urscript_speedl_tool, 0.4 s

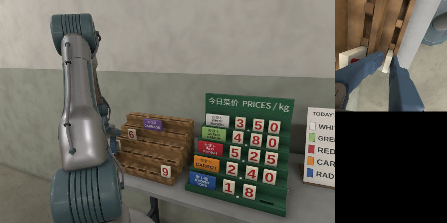R -303 535 867, 3 100 6, -43 7 -90, 20. Base. Camera 593, -2 35 94, 100 6 0

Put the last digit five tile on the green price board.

speedl(in_tool([0.001, 0.000, -0.001, 0.00, 0.00, 0.00]), a=5)
rq_move(255)
set_base([0.000, 0.000, 0.000])
